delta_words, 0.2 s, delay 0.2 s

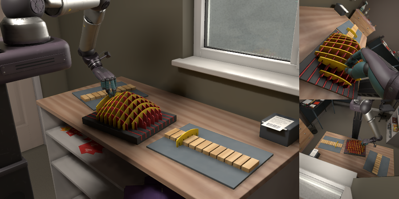R -201 513 1381, 6 99 -9, 74 -11 -66, 0, tips 14 40 124, 24 53 125, 6 54 124, -10 42 56, -22 42 51. Base. Camera 632, -1 37 93, 100 4 0

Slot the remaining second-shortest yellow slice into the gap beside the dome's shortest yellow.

R down 1t500501500i499500500m500500500r500500500l500500500 B500500500
